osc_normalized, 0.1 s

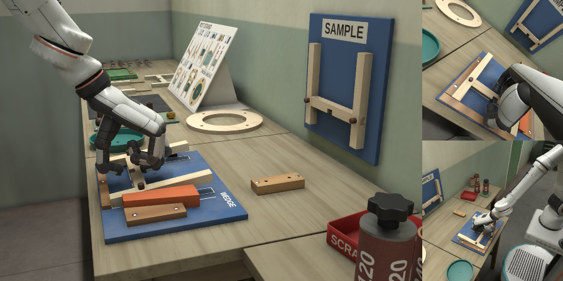R 436 307 17, -12 -1 -99, 99 7 -12, 19, tips 23 36 155, 25 90 154, 9 62 106, -14 57 93, -30 55 85. Base. Camera 394 -496 362, 23 91 -33, 97 -26 -2

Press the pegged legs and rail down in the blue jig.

[0.051, -0.041, 0.080, -0.005, 0.018, -0.007, 0.81, 0.000, 0.000, 0.000, 0.000, 0.000, 0.000, 0.000, 0.000, 0.000, 0.000, 0.000, 0.000, 0.000, 0.000, 0.000, -0.003, 0.000, 0.001]
